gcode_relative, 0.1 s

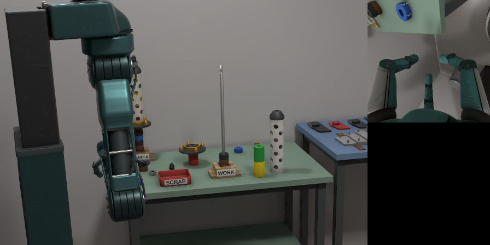R 110 330 73, -13 63 -77, -77 -55 -32, 51, tips 0 -34 153, 29 17 152, -29 17 152. Base. Camera -163 -1410 721, 28 92 -26, 95 -30 -4

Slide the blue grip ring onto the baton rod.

G91 G1 X0.0 Y0.0 Z0.0 A0.0 B0.0 C0.0 S51.2
M100 (base) 18.1 -0.4 -2.9
